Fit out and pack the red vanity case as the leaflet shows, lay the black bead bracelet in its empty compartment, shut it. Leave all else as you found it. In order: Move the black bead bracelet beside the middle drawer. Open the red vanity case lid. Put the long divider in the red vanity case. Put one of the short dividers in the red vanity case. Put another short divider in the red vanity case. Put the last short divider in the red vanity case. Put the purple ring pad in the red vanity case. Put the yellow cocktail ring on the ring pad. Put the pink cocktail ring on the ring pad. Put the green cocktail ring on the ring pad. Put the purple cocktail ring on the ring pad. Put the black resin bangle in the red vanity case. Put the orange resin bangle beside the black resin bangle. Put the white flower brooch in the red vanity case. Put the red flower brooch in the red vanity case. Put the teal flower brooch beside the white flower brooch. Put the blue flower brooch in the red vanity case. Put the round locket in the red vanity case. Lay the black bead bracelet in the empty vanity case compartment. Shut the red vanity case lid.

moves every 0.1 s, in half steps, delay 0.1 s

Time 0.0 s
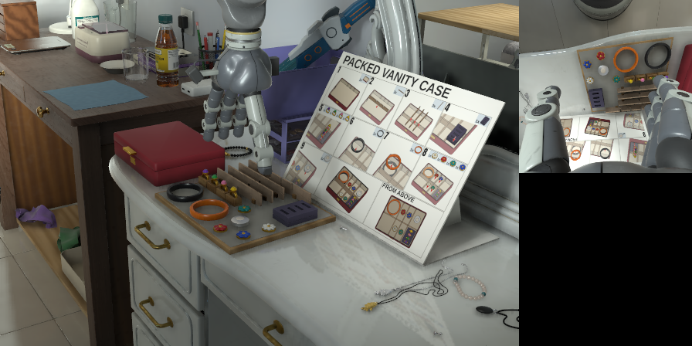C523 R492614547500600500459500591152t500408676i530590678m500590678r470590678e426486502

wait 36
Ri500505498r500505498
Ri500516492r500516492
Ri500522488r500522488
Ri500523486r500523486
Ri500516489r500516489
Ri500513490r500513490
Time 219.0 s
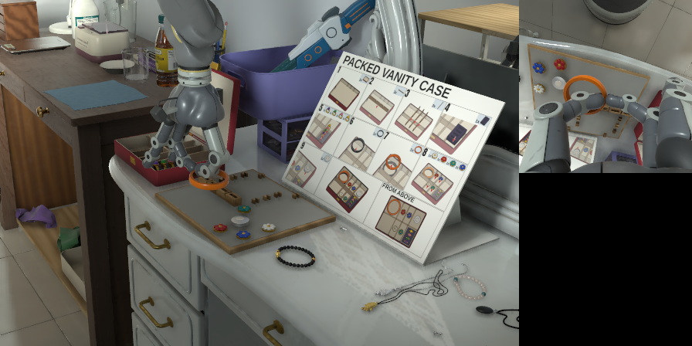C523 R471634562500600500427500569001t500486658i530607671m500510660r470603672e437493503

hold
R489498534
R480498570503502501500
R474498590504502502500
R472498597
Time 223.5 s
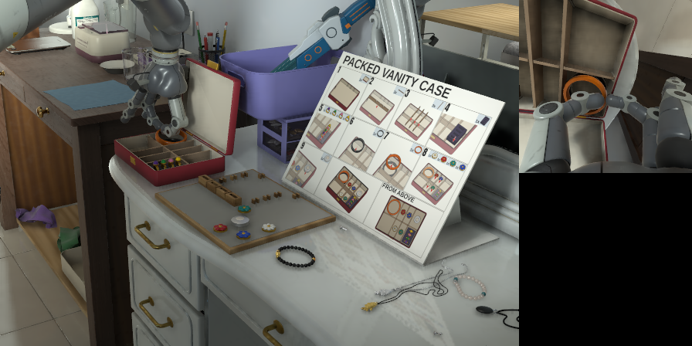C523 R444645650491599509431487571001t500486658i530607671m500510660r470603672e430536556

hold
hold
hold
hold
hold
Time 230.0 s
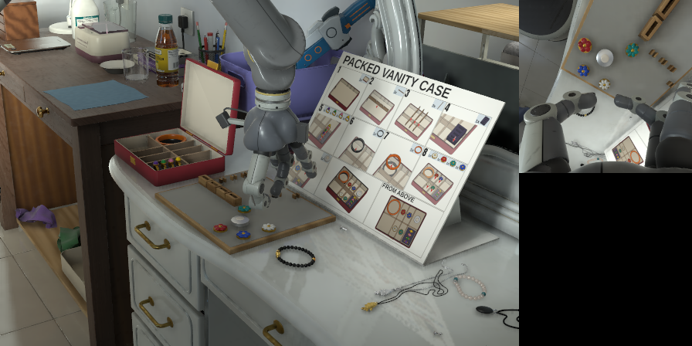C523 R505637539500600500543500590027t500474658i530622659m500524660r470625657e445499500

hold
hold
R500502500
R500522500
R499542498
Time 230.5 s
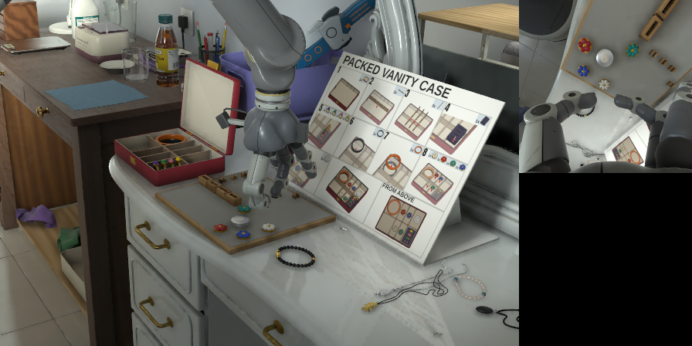C523 R505638539500600500543500590027t500474658i530622659m500524660r470625657e445499500

R499550498
R500544500
R499532498
R500520500
R500510500
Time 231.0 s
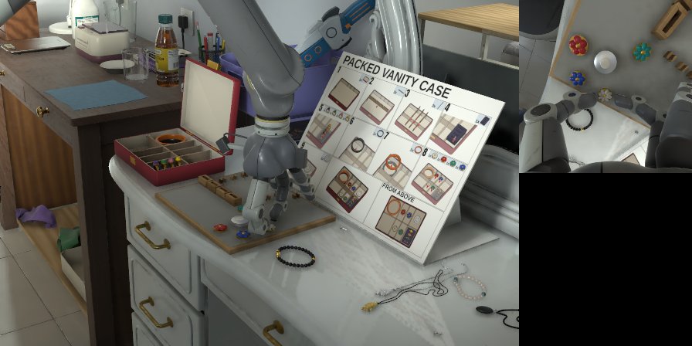C523 R505649538499600500543500590027t500474658i530622659m500524660r470625657e450505502

hold
hold
hold
hold
hold
hold
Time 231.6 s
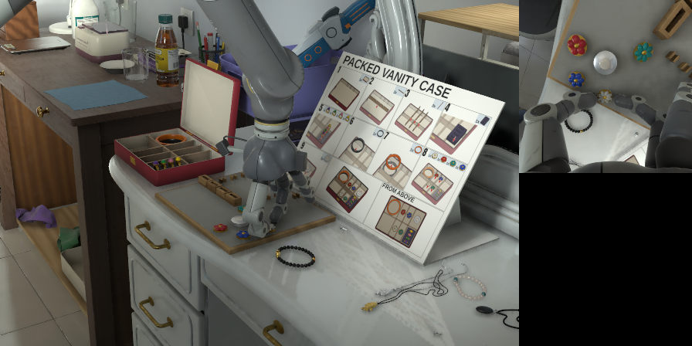C523 R505650539500600500543500590027t500474658i530622659m500524660r470625657e451506502

hold
hold
hold
hold
hold
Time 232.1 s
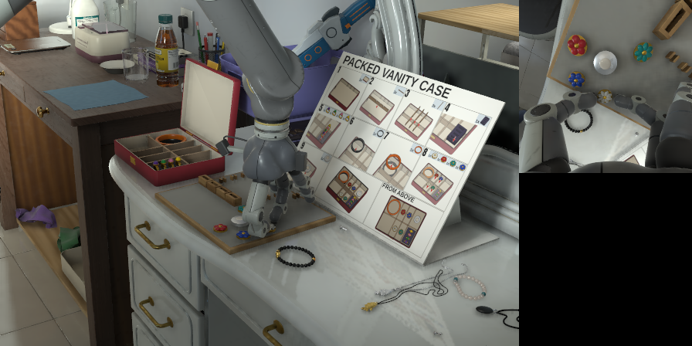C523 R505650539500600500543500590027t500474658i530622659m500524660r470625657e451506502

hold
hold
Rt500503500i500502498m500497500
Rt500505500m500495500
hold
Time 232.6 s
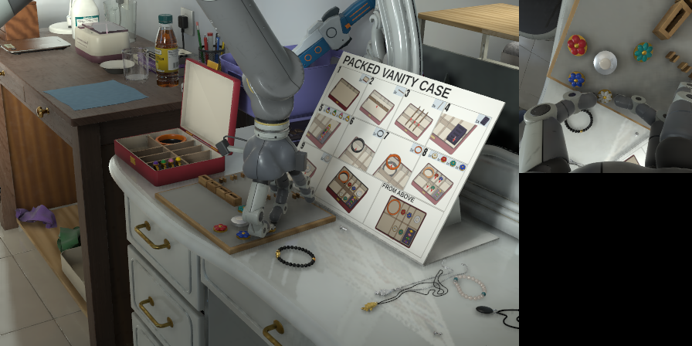C523 R505650539500600500543500590026t500474658i530622659m500524660r470625657e451506502

Rt500504500m500495500
Rt500503500m500495500
Rt500499500m500499500
Rt500500499i500502498m500497499r500499501
Rt500501498i500498501m500495497r500493506
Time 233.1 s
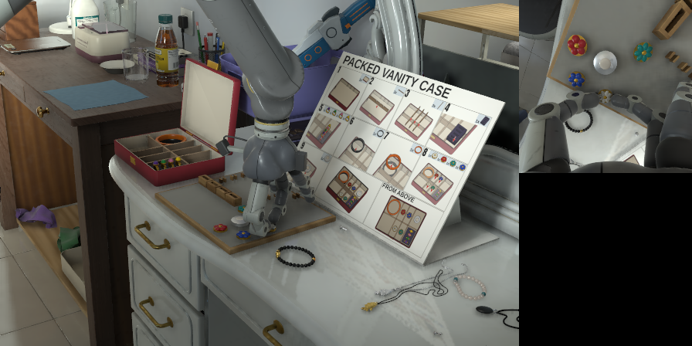C523 R505650539500600500543500590017t500478659i530621660m500519661r470625657e451506502

Ri500495504
Rt500504499i500494504m500495498r500492506
Ri500497503r500492506
Ri500498501r500492506
Ri500499501r500492505
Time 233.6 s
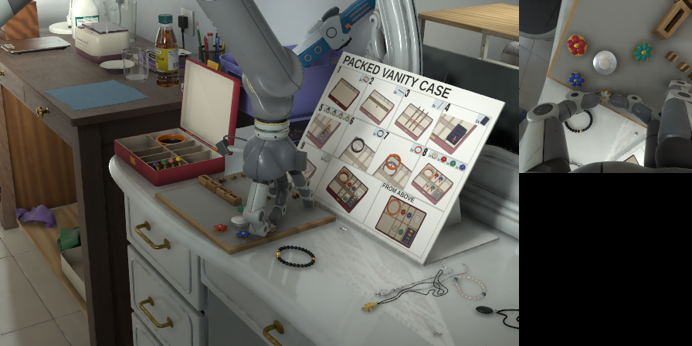C523 R505650539500600501543500590017t500478658i530613667m500518660r470614665e451506502

Rt500503498i500496502r500492505
Ri500494504r500492505
R499500498i500496503r500492505
R499494498i500494504r500492505
R499488498i500496502
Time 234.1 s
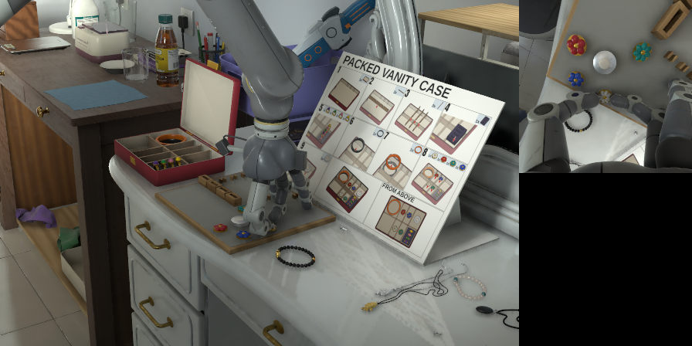C523 R505649539500600501543499590017t500478658i530610668m500518660r470609669e451506502

R500484500i500500499r500494503
R500478500i500499500
R500466500i500496502r500498501
R500456500i500494503
R500448500
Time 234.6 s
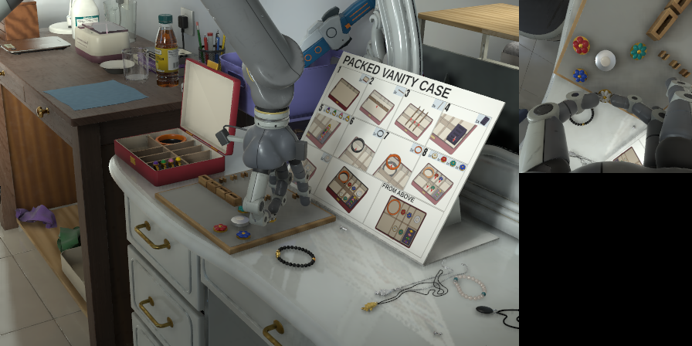C523 R505642539500600500543500590017t500478658i530604672m500518660r470600674e447501500

R500452500
R500474500
hold
hold
R500500500
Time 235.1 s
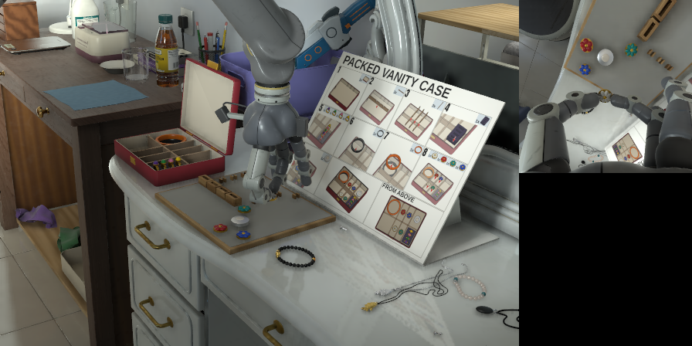C523 R505634539500600500543500590017t500478658i530601673m500518660r470600674e444498499

hold
hold
hold
hold
hold
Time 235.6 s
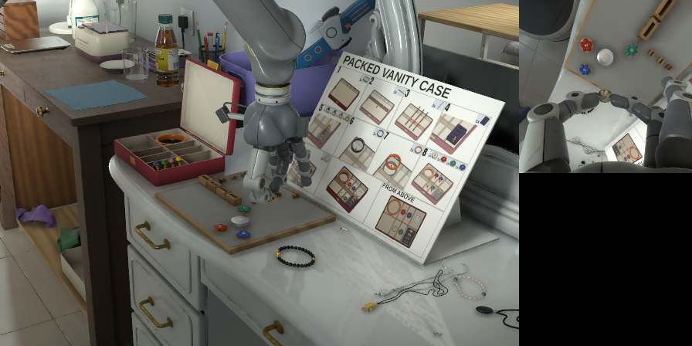C523 R505634539500600500543500590017t500478658i530601673m500518660r470600674e444498499

hold
hold
hold
hold
hold
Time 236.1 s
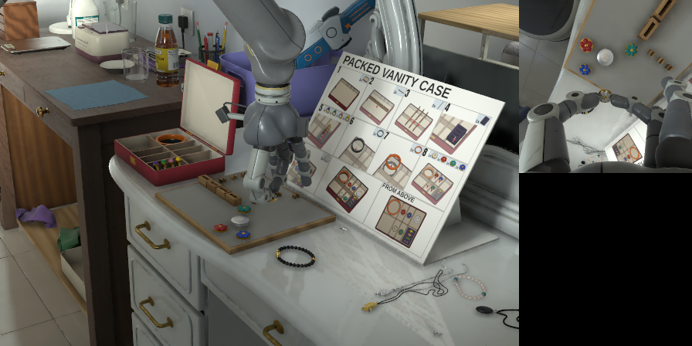C523 R505634539500600500543500590017t500478658i530601673m500518660r470600674e444498499

hold
hold
hold
R498498504500498500500
R483498521500484500500
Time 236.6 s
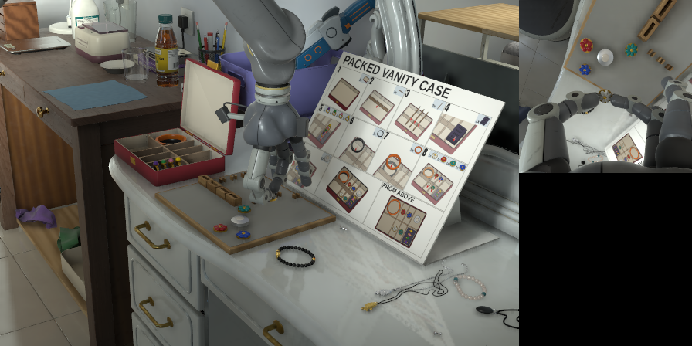C523 R505634539500600500543500590017t500478658i530601673m500518660r470600674e444498499

R468498541500468500500
R458498555499460498500
R454498560499456498500
R451498563500454500500
R451498560500454500500
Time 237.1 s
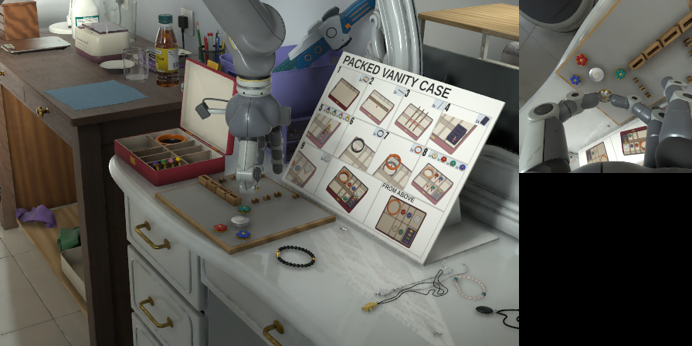C523 R494634552500600500510500600017t500478658i530601673m500518660r470600674e441497504

R452498562500454500500
R452498564501454502500
R451498563501454502500
R452498562500454500500
R452498562500454500500
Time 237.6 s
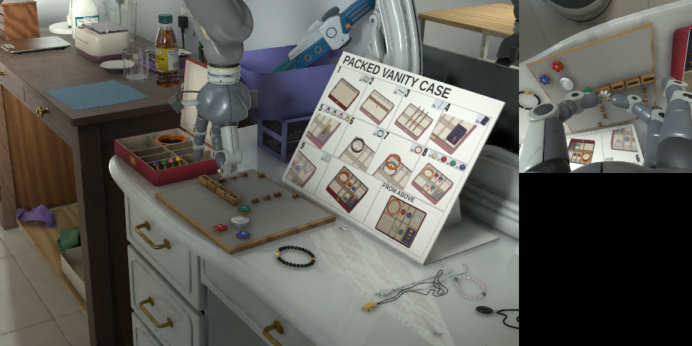C523 R482633567500600500469500595017t500478658i530601673m500518660r470600674e440497509

R452500562500454500500
R452500562500454500500
R451498563500454500500
R452498562503454501500
R452498562503454501500
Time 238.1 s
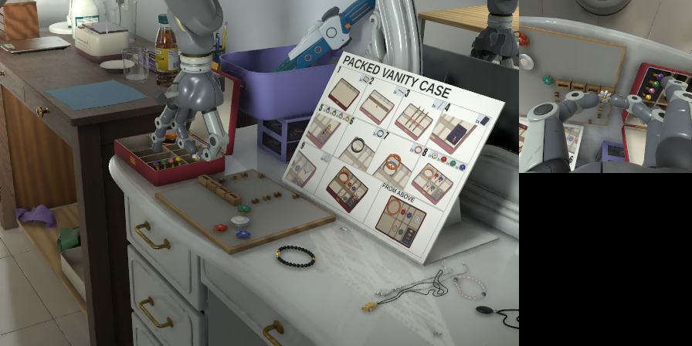C523 R468633585500600499430501572017t500478658i530601673m500518660r470600674e438500516

R451498560500454500500
R451498563500454500500
R451498563500454500500
R454498560500454500500
R452498562502454499500
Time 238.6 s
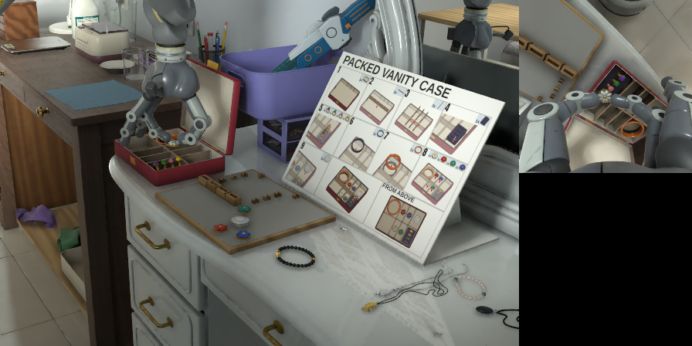C523 R453633604500600500404500529017t500478658i530601673m500518660r470600674e437506527

R452500562502454499500
R453506559500456500500
R457518554500460500500
R473536535500474500500
R489546515503490501500
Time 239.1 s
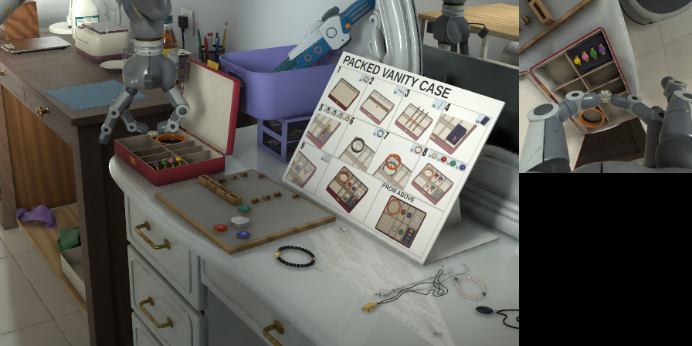C523 R442634619500600500400500490017t500478658i530601673m500518660r470600674e435512536

R498532504503498501500
hold
hold
hold
hold
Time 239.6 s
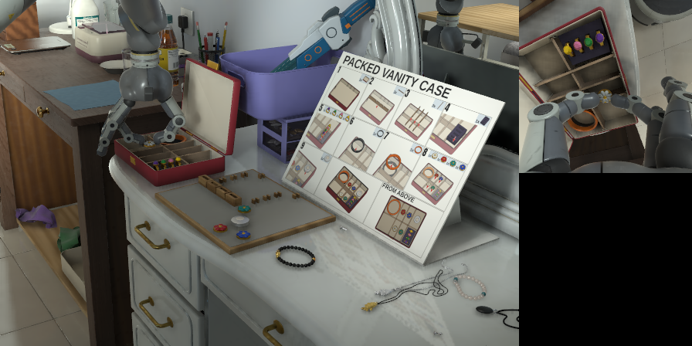C523 R440641621500600500401500486017t500478658i530601673m500518660r470600674e436516539

hold
hold
hold
hold
R499500498500498500500
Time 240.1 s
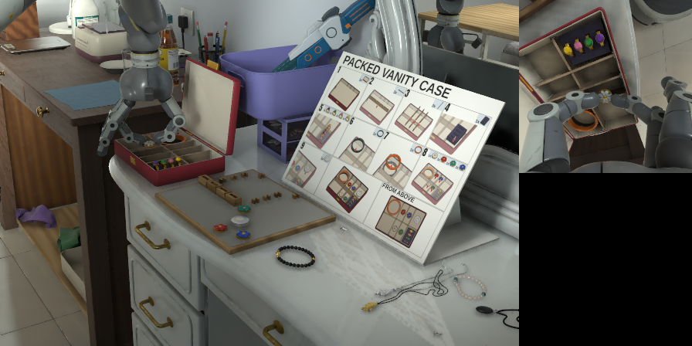C523 R440641621500600500401500486017t500478658i530601673m500518660r470600674e436516539

hold
hold
hold
hold
hold
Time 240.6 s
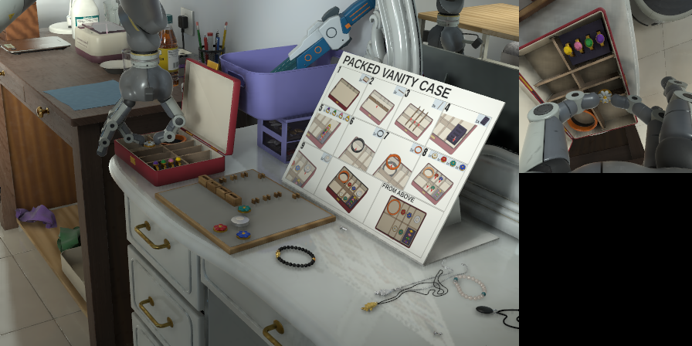C523 R440641621500600500401500485017t500478658i530601673m500518660r470600674e436516539

hold
R500510500
R500522500
R500522500i500499501m500494497
R500516500
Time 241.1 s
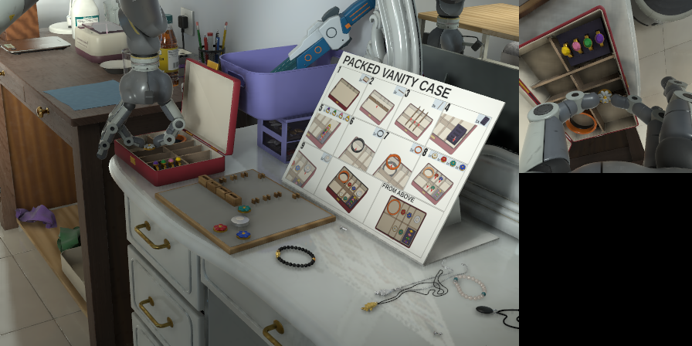C523 R440644621500600500401500485017t500478658i530601673m500518660r470600674e436518540

R500508500
hold
hold
hold
hold
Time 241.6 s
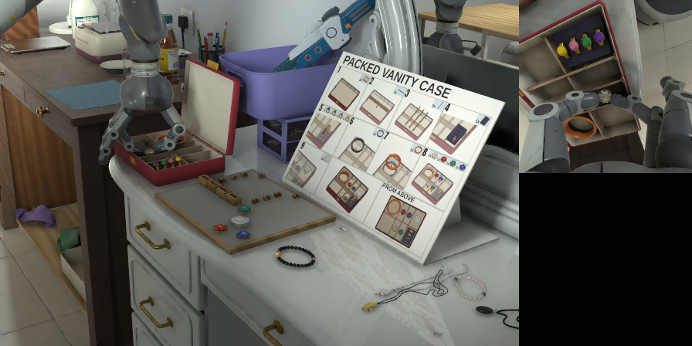C523 R440646621500600500401500485017t500478658i530600674m500518660r470600674e436518541

hold
hold
hold
hold
hold
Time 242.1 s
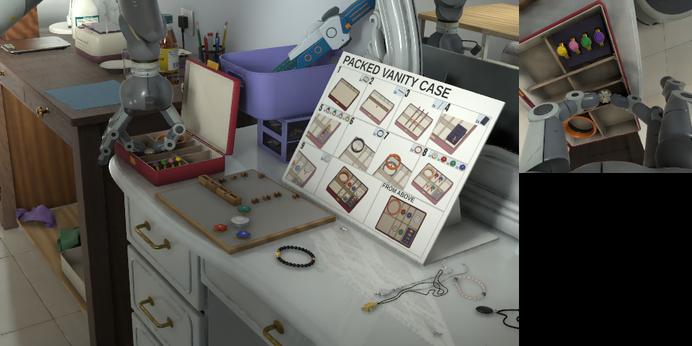C523 R440646621500600500401500485017t500478658i530600674m500518660r470600674e436518541

hold
hold
hold
hold
Rt500502499m500496498
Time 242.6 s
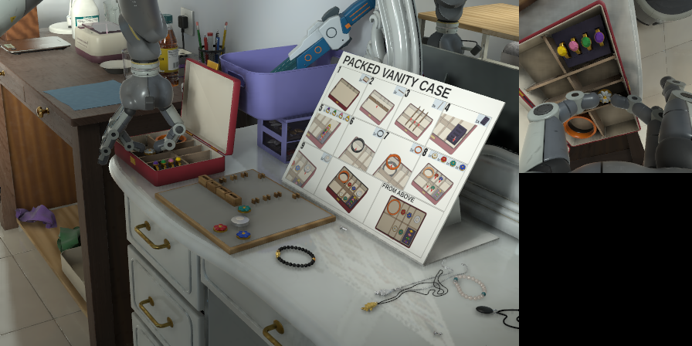C523 R440646621500600500401500485017t500478658i530600674m500518660r470600674e436518541

Rt500501500m500499500
Rt500499500m500501500
Rt500497500m500503500
Rt500495500m500505500
Ri500511493m500505500r500511494
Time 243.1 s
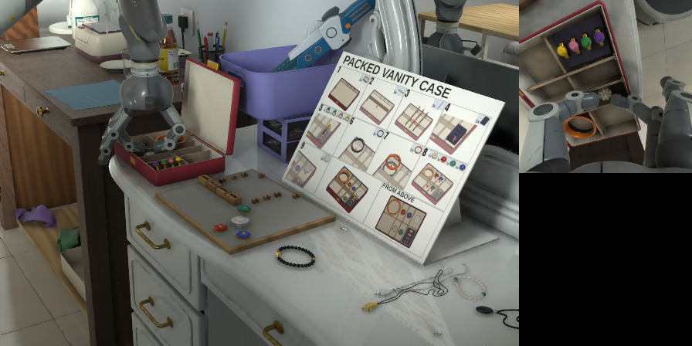C523 R440646621500600500401500485020t500477658i530600674m500520660r470600674e436518541

Rt500498500i500516490r500516490
Ri500516490r500516489
Ri500513490r500513490
Ri500510492r500510492
hold
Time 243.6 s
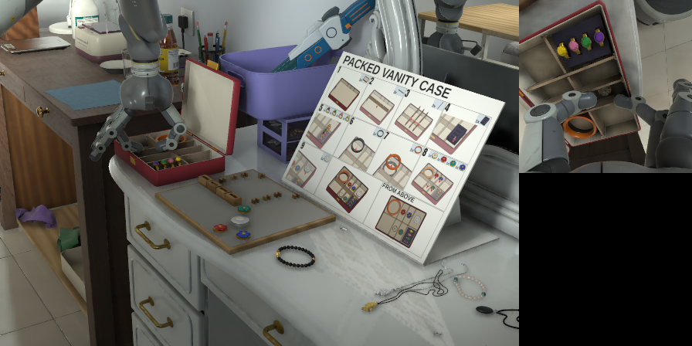C523 R440646621500600500401500485027t500474658i530617663m500524660r470617663e436518540

Rr500504497
hold
Ri500501499
R500492500
R500472500e500490490
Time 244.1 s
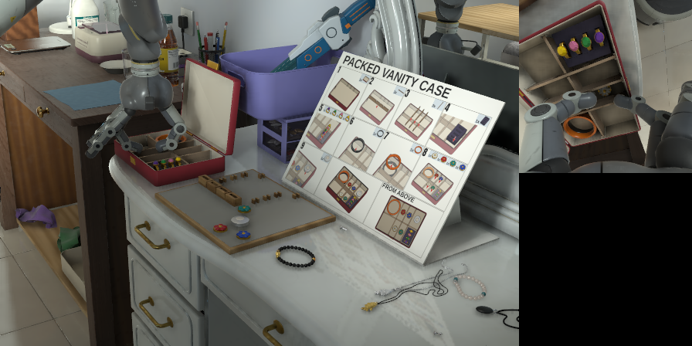C523 R440646621500600500401500485027t500474658i530624657m500524660r470625657e436518541

R502450496
R507428485500504500500
R516424467498514501500
R534440436498528501500
R546466411498538501500
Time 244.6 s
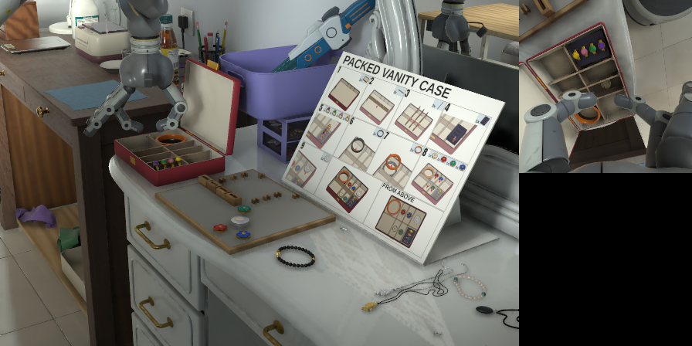C523 R442631617500600500401500490027t500474658i530625657m500524660r470625657e435509533

R552486399500544500500
R553498396500546500500
R553502393498546501500
R554500395498546501500
R554500395498546501500
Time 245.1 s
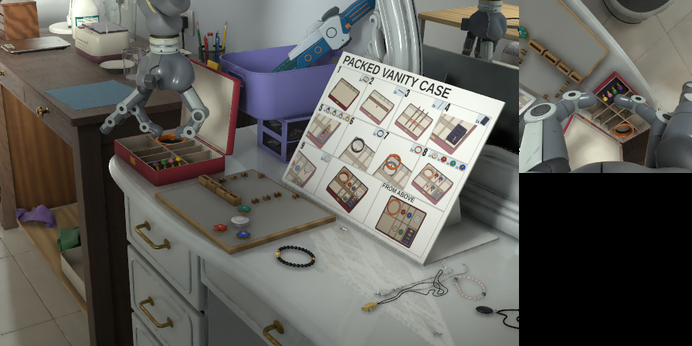C523 R457627587500600501407500536027t500474658i530625657m500524660r470625657e435495511

R552502395498544501500
R552502395498544501500
R554500395498546501500
R554502395500546500500
R553506396499544498500
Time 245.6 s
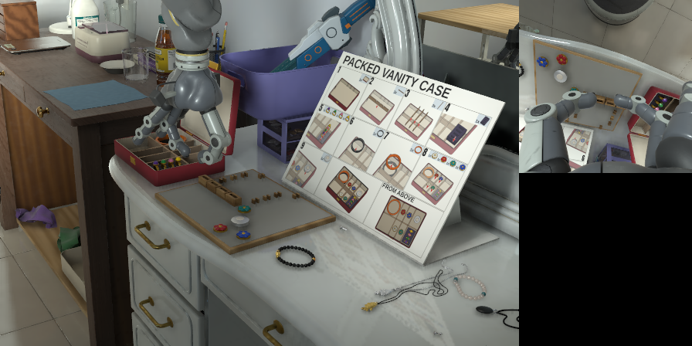C523 R471627560500600500428500570027t500474658i530625657m500524660r470625657e433490499

R550514403497542499500
R539528422498534501500
R519546458500518500500
R505548487
R500526500
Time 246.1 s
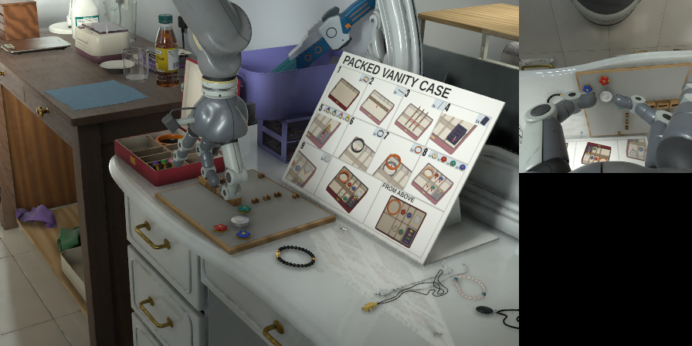C523 R483633538500600501456499590027t500474658i530625657m500524660r470625657e436490492

hold
hold
hold
hold
hold
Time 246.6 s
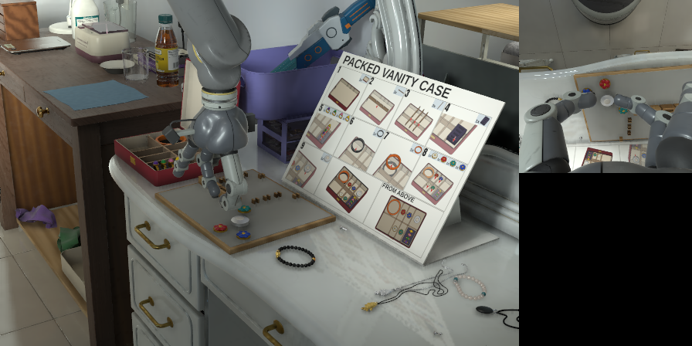C523 R483637538500600500455500589027t500474658i530625657m500524660r470625657e438492493

R500500500
hold
hold
hold
hold
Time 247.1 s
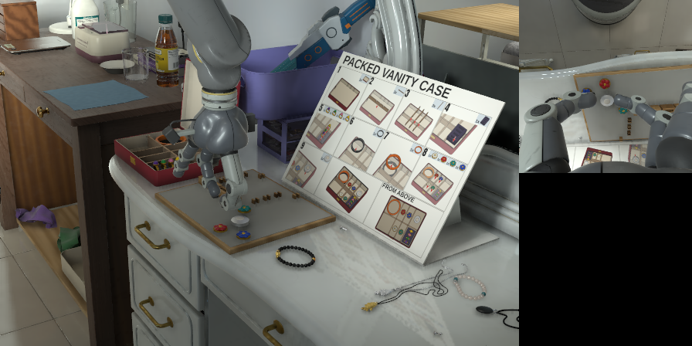C523 R483637538500600500455500589027t500474658i530625657m500524660r470625657e438492493

hold
hold
hold
R500522500
R499544498
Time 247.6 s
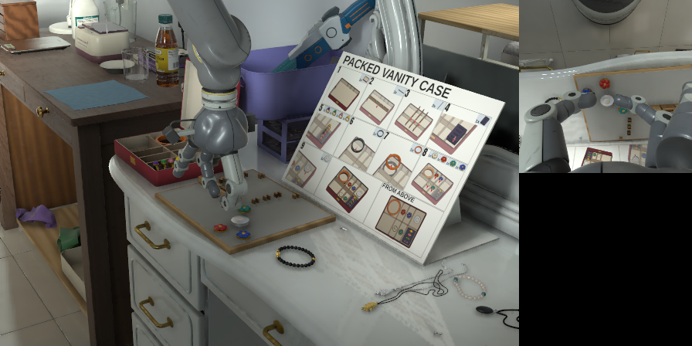C523 R483637538500600500455500589027t500474658i530625657m500524660r470625657e438492493

R499552498
R499544498
R500532500
R502520499
R500510500
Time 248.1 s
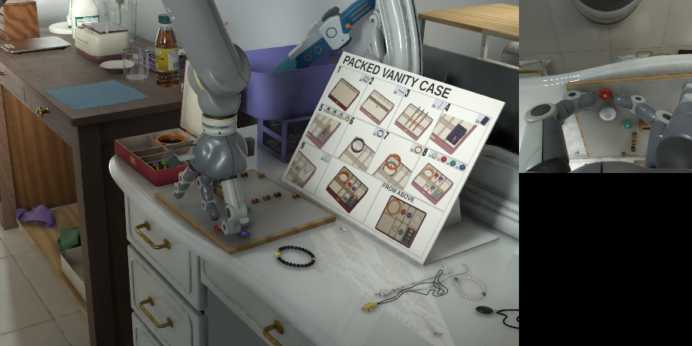C523 R483649538500600500455500589027t500474658i530625657m500524660r470625657e445498497

hold
hold
hold
hold
R500500500
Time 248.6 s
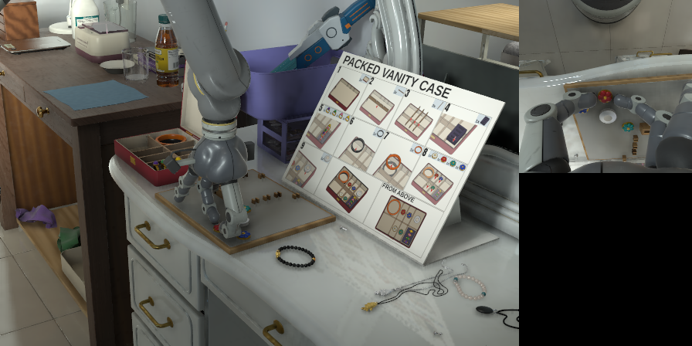C523 R483650538500600500455500589027t500474658i530625657m500524660r470625657e445499497

hold
hold
hold
hold
hold
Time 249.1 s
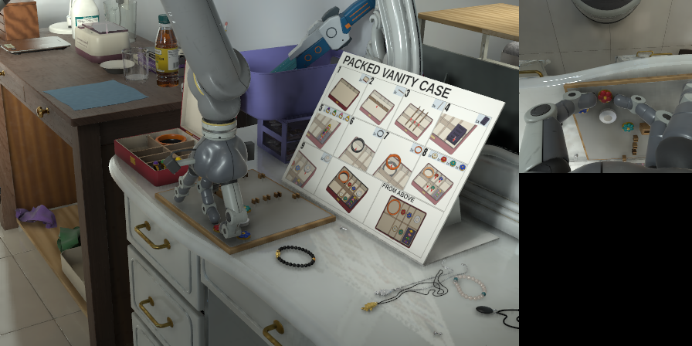C523 R483650538500600500455500589027t500474658i530625657m500524660r470625657e445499497

hold
hold
Rt500502500m500498500
Rt500505500m500494500
hold
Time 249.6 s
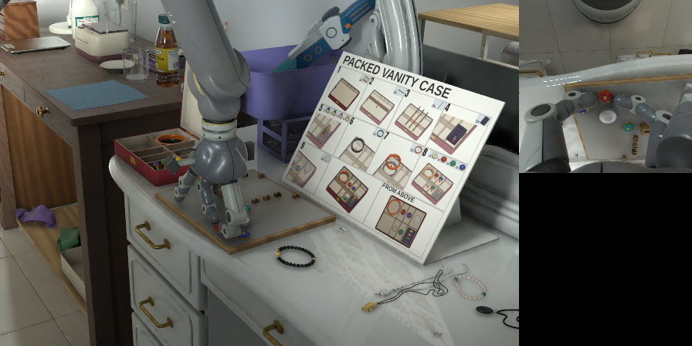C523 R483650538500600500455500589025t500474658i530625657m500523660r470625657e445499497

Rt500504500m500494500
Rt500504500m500494500
Rt500499499m500498499
Rt500501498i500496503m500495497r500498502
Ri500493506m500495496r500493506
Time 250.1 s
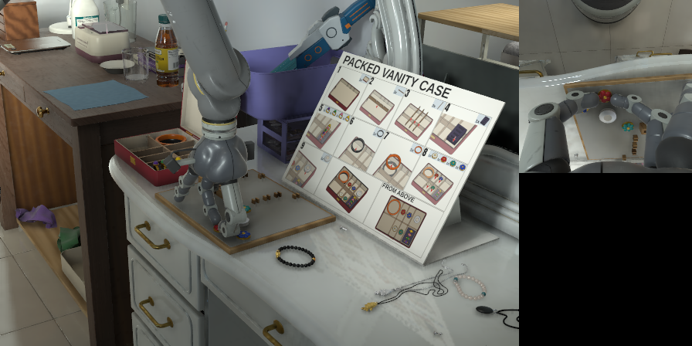C523 R483650538500600500455500589017t500477659i530625657m500518661r470625657e445499497

Rt500504498i500493506m500494497r500491508
Ri500492506r500491507
Ri500492506m500495498r500493505
Ri500492506r500496503
Ri500492505r500498501
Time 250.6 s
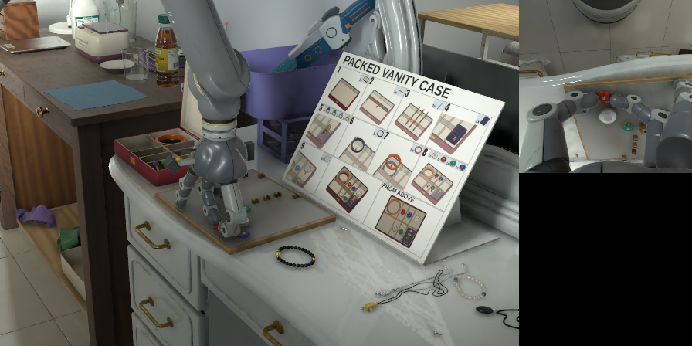C523 R483650538500600500455500589017t500477658i530615665m500517660r470613666e445499497

Ri500492505
Ri500492505
R501500497i500492505r500501500
R501494497
R501488497
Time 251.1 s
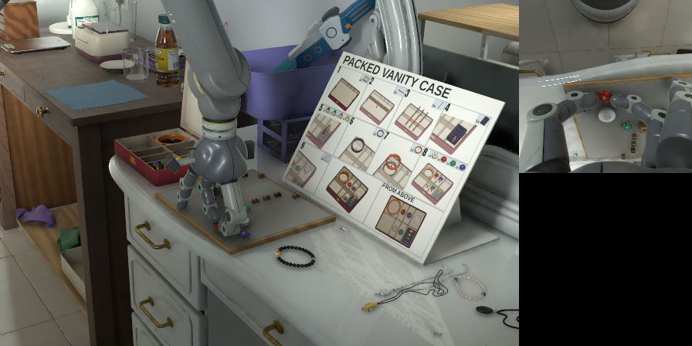C523 R483649538500600501455499589017t500477658i530608670m500518660r470609670e445498496

R500484500
R500480500i500497501r500498501
R500470500
R500458500i500498501r500497502
R499448498r500496502
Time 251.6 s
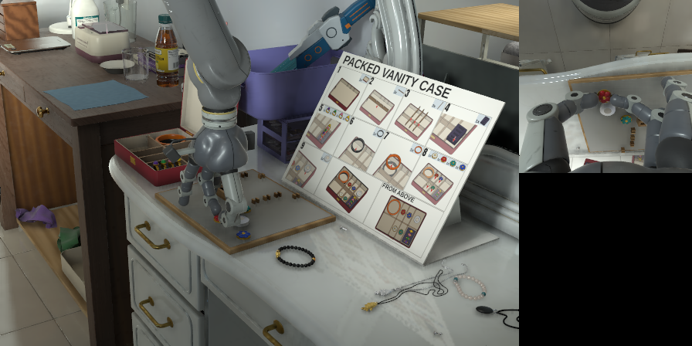C523 R483644538500600500455500589017t500477658i530600673m500518660r470609669e442495495

R500450500
R500470500
Rr500497502
Rr500496502
hold
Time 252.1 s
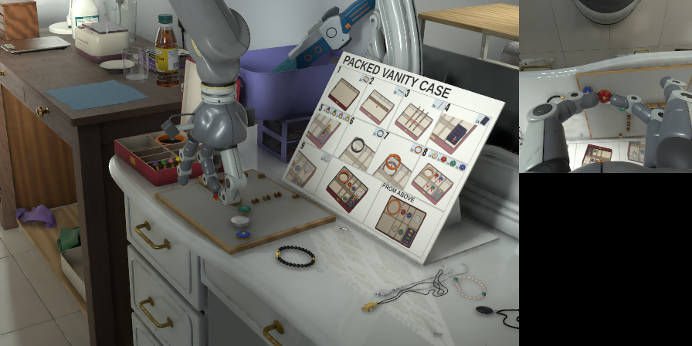C523 R483634538500600500455500589017t500477658i530600674m500518660r470604672e436490492

hold
hold
hold
hold
hold
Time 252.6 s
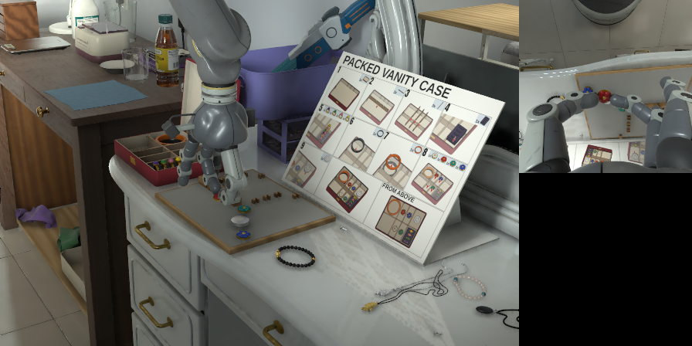C523 R483634538500600500455500589017t500477658i530600674m500518660r470600674e437490492

hold
hold
hold
hold
hold
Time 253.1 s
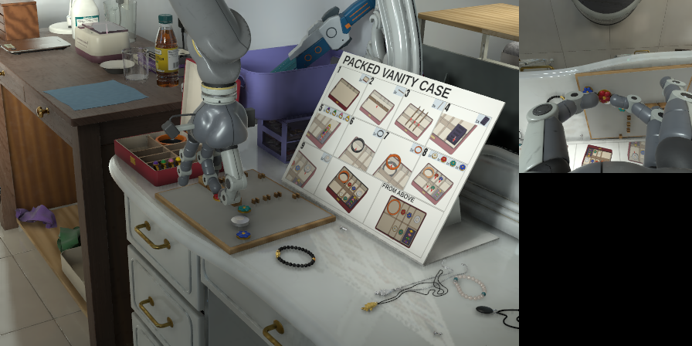C523 R483634538500600500455500589017t500477658i530600674m500518660r470600674e437490492

hold
hold
R491498533501498502500
R483498567501496502500
R479498587503494501500
